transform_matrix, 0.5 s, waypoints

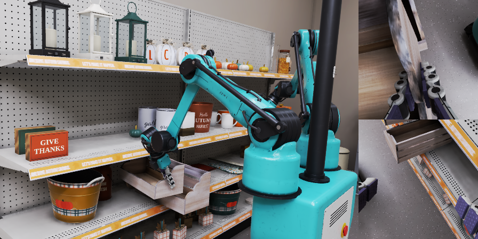R 484 -509 854, 41 46 -79, 74 -67 0, 116. L 600 -34 617, -5 -46 -88, -98 18 -4, 9. Camera -352 1003 1103, 66 -74 -14, -74 -67 4
right matrix: 0.526 0.744 0.412 0.484 0.584 -0.669 0.460 -0.509 0.618 -0.001 -0.787 0.854; gripper: 0.116
left matrix: -0.174 -0.983 -0.050 0.600 -0.868 0.178 -0.464 -0.034 0.465 -0.037 -0.884 0.617; gripper: 0.009

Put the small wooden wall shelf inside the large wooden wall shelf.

right matrix: 0.526 0.744 0.412 0.484 0.584 -0.669 0.460 -0.509 0.618 -0.001 -0.786 0.854
left matrix: -0.087 -0.996 0.005 0.600 -0.877 0.074 -0.475 -0.201 0.473 -0.045 -0.880 0.586; gripper: 0.000
